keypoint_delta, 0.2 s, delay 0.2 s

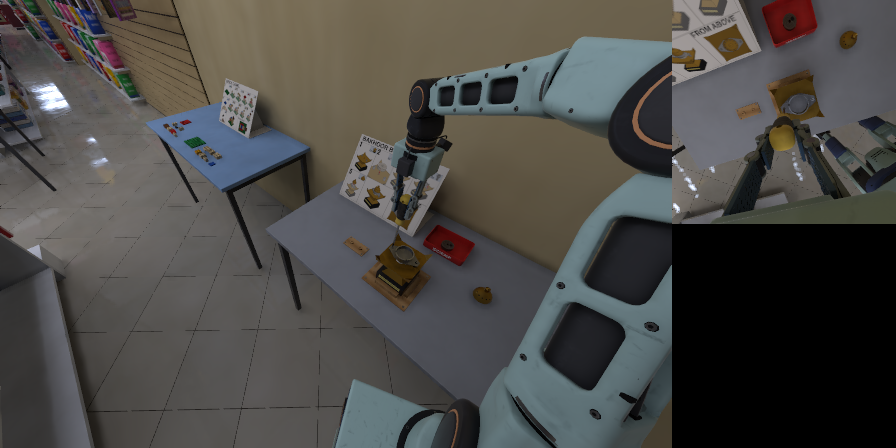R 186 435 486, 0 100 0, 67 0 -74, 31. Base. Camera 750, 0 72 70, 100 0 0

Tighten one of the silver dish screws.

R501500500497500482501501516 B500500500
